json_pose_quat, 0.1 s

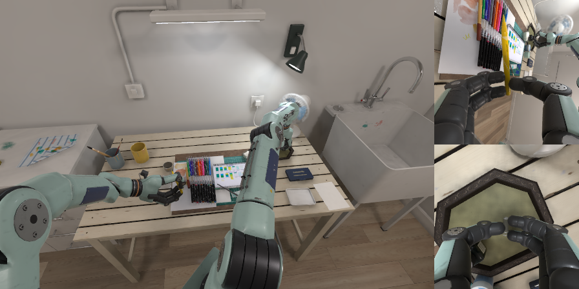R 281 -978 22, 4 -14 -99, -96 -29 0, 3, tips 0 -14 159, 15 11 161, -15 12 160. L 433 -348 158, -32 -75 -58, -23 -53 82, 4, tips 0 15 158, 15 -11 160, -15 -11 159. Camera 22 -66 838, 46 -58 -67, -78 -62 0
{"right": {"position": [0.281, -0.978, 0.022], "rotation": [0.043, 0.799, -0.596, 0.060], "gripper": 0.003, "thumb": [0.000, -0.014, 0.159], "index": [0.015, 0.011, 0.161], "middle": [-0.015, 0.012, 0.160]}, "left": {"position": [0.433, -0.348, 0.158], "rotation": [0.451, 0.870, -0.177, -0.090], "gripper": 0.004, "thumb": [0.000, 0.015, 0.158], "index": [0.015, -0.011, 0.160], "middle": [-0.015, -0.011, 0.159]}}

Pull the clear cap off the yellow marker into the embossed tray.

{"right": {"position": [0.281, -0.978, 0.014], "rotation": [0.044, 0.799, -0.596, 0.062], "gripper": 0.000, "thumb": [0.000, -0.007, 0.154], "index": [0.015, 0.003, 0.157], "middle": [-0.015, 0.005, 0.157]}, "left": {"gripper": 0.000, "thumb": [0.000, 0.001, 0.149], "index": [0.015, 0.003, 0.152], "middle": [-0.015, 0.000, 0.153]}}
